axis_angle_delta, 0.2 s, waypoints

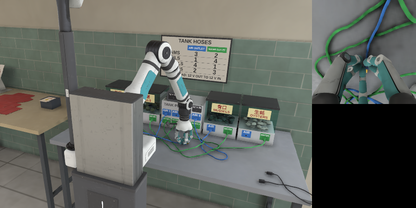R 488 -167 24, 0 0 -100, 80 -60 1, 20, tips 0 -19 146, 10 -3 142, 12 14 145, -12 10 145, -14 -4 145. Base. Camera -838 -469 751, 88 32 -34, 35 -94 2

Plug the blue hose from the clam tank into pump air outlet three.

position: -0.1 0.1 -0.4; rotation: 0.32 0.17 0.93 0.6; gripper: 4.0; thumb: 0.0 -0.9 0.1; index: 1.9 -0.7 0.6; middle: 0.4 0.9 0.2; ring: -0.6 1.3 0.3; little: -1.2 -0.3 0.2
base: 0.0 0.0 0.0
